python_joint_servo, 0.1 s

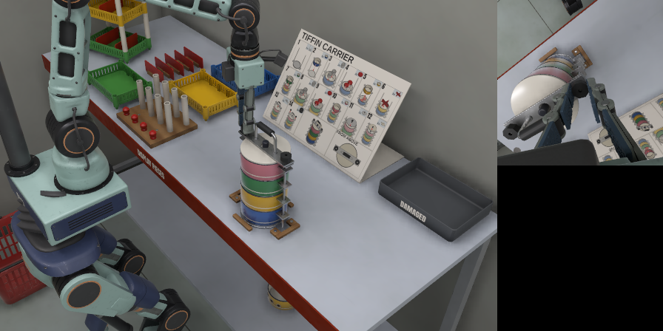R joints 9 6 -30 101 4 73 160, 367 -245 247, 1 0 -100, 34 94 1, 24. Torso joints 313. Base. Camera -319 -1124 1011, 48 61 -63, 78 -62 0
arm.servo_j([0.155, 0.113, -0.520, 1.757, 0.067, 1.282, 2.795])
arm.gripper.move(0.024)
torso.move(0.313)
base.move(0.000, 0.000, 0.000)

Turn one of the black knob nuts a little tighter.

arm.servo_j([0.153, 0.114, -0.522, 1.757, 0.067, 1.282, 2.817])
arm.gripper.move(0.000)
